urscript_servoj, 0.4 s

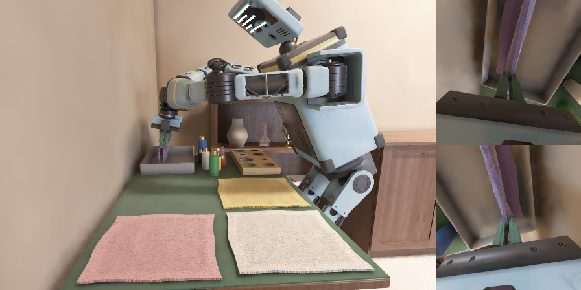R joints 133 27 -127 82 101 -57 -40, 617 -200 95, 18 0 -98, 98 0 18, 6. L joints 112 0 -94 59 -101 79 -30, 616 -24 97, 18 0 -98, -98 -1 -18, 6. Torso joints 407. Base. Camera 478 1100 338, -8 -98 -21, -100 8 0
servoj([2.3135, 0.4677, -2.2199, 1.4322, 1.7671, -0.9898, -0.6923]) # right
rq_move(241) # right
servoj([1.9583, 0.0011, -1.6352, 1.0250, -1.7597, 1.3835, -0.5150]) # left
rq_move(241) # left
set_torso([0.407])
set_base([0.000, 0.000, 0.0000])

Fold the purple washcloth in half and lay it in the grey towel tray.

servoj([2.3164, 0.4672, -2.2287, 1.4373, 1.7700, -0.9847, -0.6907]) # right
rq_move(238) # right
servoj([1.9556, 0.0037, -1.6372, 1.0308, -1.7622, 1.3816, -0.5107]) # left
rq_move(238) # left
